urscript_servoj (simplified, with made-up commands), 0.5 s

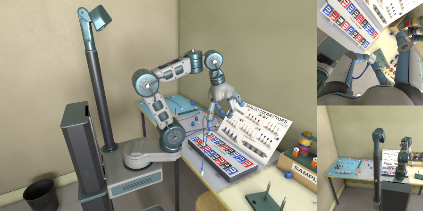R joints 22 -17 -30 114 21 78 60, 461 -133 364, 29 -10 -95, 3 -99 12, 14, tips 0 -15 157, 97 0 156, 0 18 158, -97 0 156. Torso joints 591. Base. Camera -63 -686 731, 31 86 -40, 93 -36 -5
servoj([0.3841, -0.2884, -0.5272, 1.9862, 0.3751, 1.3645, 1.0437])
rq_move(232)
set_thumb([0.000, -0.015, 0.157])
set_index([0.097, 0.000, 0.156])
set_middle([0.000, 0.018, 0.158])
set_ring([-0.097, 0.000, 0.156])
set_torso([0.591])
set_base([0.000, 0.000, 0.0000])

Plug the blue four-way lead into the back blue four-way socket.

rq_move(255)
set_thumb([0.000, 0.007, 0.143])
set_index([0.098, 0.000, 0.156])
set_middle([0.000, -0.018, 0.133])
set_base([0.000, 0.000, -0.0001])
